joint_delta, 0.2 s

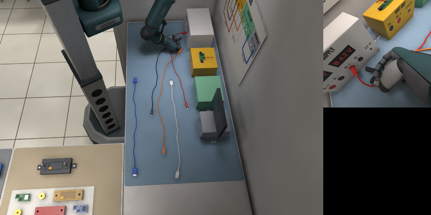R joints 16 86 121 -75 97, 456 -79 21, 78 40 -48, 16 -87 -47, 0, tips 18 36 106, 18 55 109, 7 45 62. Torso joints 847. Base. Camera -171 -873 1076, 26 39 -88, 85 -53 1

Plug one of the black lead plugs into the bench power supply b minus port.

R494493510507595500t501508496i502490494m500500500
